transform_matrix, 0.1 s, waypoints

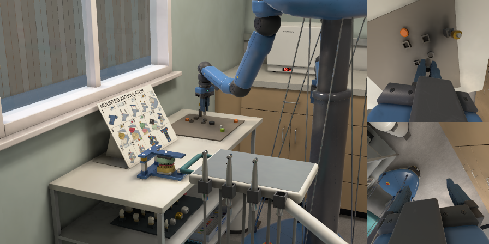R 319 -456 882, 0 0 -100, 0 -100 0, 94. L 579 170 877, 1 0 -100, 4 -100 0, 15. Base. Camera -1419 1698 1563, 79 -55 -29, -57 -82 -1
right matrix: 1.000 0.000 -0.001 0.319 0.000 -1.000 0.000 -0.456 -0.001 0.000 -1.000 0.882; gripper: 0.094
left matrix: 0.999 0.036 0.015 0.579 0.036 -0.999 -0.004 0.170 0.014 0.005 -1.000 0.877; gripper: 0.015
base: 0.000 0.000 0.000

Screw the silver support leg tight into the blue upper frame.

right matrix: 1.000 0.000 0.000 0.319 0.000 -1.000 0.000 -0.456 0.000 0.000 -1.000 0.883
left matrix: 0.959 0.268 0.089 0.544 0.268 -0.963 0.013 0.221 0.089 0.011 -0.996 0.905; gripper: 0.000
